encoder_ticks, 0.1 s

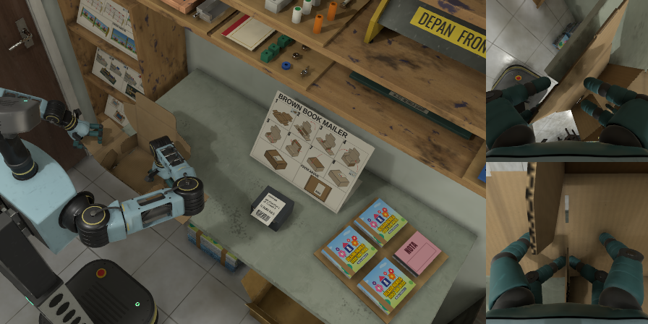R joints 82 31 -107 96 83 -71 -24, 443 -97 16, -3 0 -100, -1 100 0, 91, tips 21 -53 131, 19 55 132, -19 7 126, -19 -7 125. L joints 81 83 -111 130 -117 40 10, 397 226 50, 34 -35 -87, 62 -62 49, 40, tips 19 28 112, 19 -28 112, -19 -28 112, -19 28 112. Torso joints 776. Base. Camera -183 -880 1541, 48 33 -82, 61 -79 4
2986,2396,832,3137,2992,1243,1780,91,21,-53,131,19,55,132,-19,7,126,-19,-7,125,2972,2989,781,3532,720,2499,2166,40,19,28,112,19,-28,112,-19,-28,112,-19,28,112,776,0,0,2048

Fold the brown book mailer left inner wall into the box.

2981,2392,827,3133,2985,1247,1778,77,21,-49,132,19,45,134,-19,-5,119,-19,5,119,3002,2965,807,3477,968,2527,1804,39,19,29,112,19,-28,112,-19,-27,111,-19,28,112,775,0,0,2048
